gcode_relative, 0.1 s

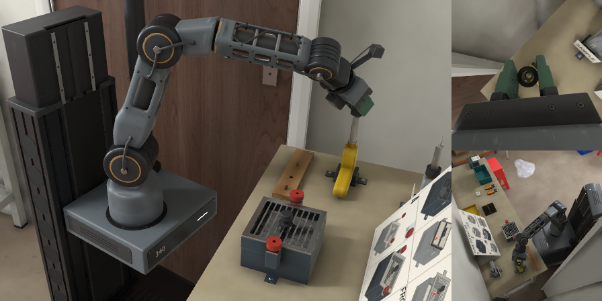R 496 318 209, 28 64 -71, 92 -40 0, 29. Base. Camera 859 -764 740, -48 71 -52, 82 57 2

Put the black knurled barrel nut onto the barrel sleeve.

G91 G1 X-0.4 Y0.1 Z-3.1 A0.0 B-0.5 C0.0 S0.4
